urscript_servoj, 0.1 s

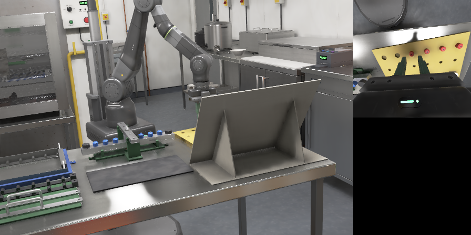R joints -39 34 97 0 49 51, 439 227 69, 0 0 -100, 19 98 0, 31. Torso joints 470. Base. Camera 1858 -686 524, -85 47 -26, 50 86 -8
servoj([-0.6886, 0.5854, 1.6965, -0.0035, 0.8618, 0.8842])
rq_move(184)
set_torso([0.470])
set_base([0.000, 0.000, 0.0000])

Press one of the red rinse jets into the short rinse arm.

servoj([-0.6914, 0.5940, 1.6979, 0.0020, 0.8483, 0.8827])
